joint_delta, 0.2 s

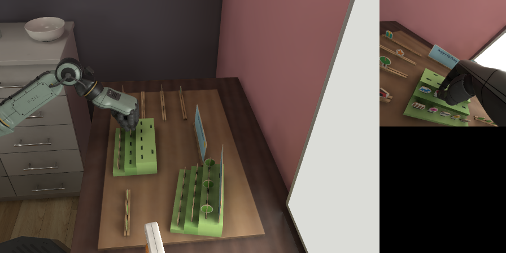R joints 31 -2 120 -18 -78 26, 472 -296 82, 9 -10 -99, 51 -85 13, 0, tips 20 49 148, 23 64 150, 8 54 76, -14 51 68. Torso joints 719. Base. Camera -143 -947 797, 65 43 -63, 58 -82 3

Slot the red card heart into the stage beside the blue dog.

R501499501500499499500t502510496i501489496m500500500r500499500 B500500500
